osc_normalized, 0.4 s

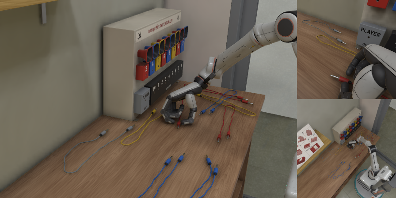R 649 -101 -1, -14 44 -89, 95 32 1, 9, tips 24 45 155, 25 89 157, 9 62 106, -14 57 94, -30 56 85. Base. Camera 173 1243 684, 39 -84 -37, -90 -43 4

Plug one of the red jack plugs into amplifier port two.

[0.000, 0.000, 0.000, 0.000, -0.012, 0.014, 1.00, 0.000, 0.010, 0.000, 0.000, -0.029, 0.001, 0.000, 0.000, 0.000, 0.000, 0.000, 0.000, 0.000, 0.000, 0.000, 0.000, 0.000, 0.000]
